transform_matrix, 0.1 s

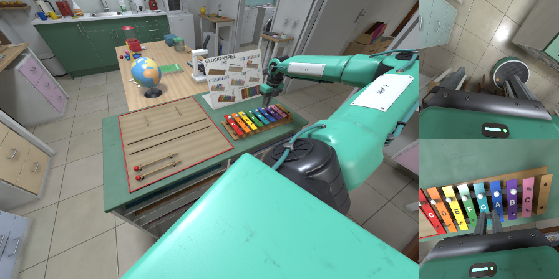R 346 -752 116, 0 1 -100, -38 -92 -1, 13. L 442 445 319, 0 0 -100, 0 -100 0, 110. Base. Head -46 48. Camera 107 -58 580, 46 -48 -75, -72 -69 0
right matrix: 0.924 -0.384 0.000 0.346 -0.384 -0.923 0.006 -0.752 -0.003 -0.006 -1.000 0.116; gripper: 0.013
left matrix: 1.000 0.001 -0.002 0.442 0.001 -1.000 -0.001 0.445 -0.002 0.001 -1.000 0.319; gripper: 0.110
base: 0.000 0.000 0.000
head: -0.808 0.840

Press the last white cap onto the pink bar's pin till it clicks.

right matrix: 0.920 -0.392 -0.001 0.339 -0.392 -0.920 -0.005 -0.805 0.001 0.005 -1.000 0.110; gripper: 0.000
left matrix: 1.000 0.001 -0.001 0.442 0.001 -1.000 0.000 0.445 -0.001 0.000 -1.000 0.319
